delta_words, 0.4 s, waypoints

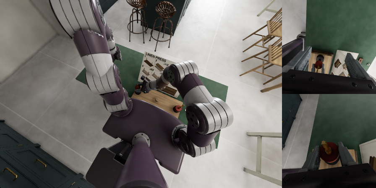R -29 714 333, -71 67 20, 28 1 96, 48. L -177 549 442, 0 100 0, 44 0 90, 92. Base. Camera 858, 0 93 36, 100 0 0

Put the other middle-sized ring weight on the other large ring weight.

R down 10 tipaway 0 close 10 L right 0 tipaway 0 B500500500
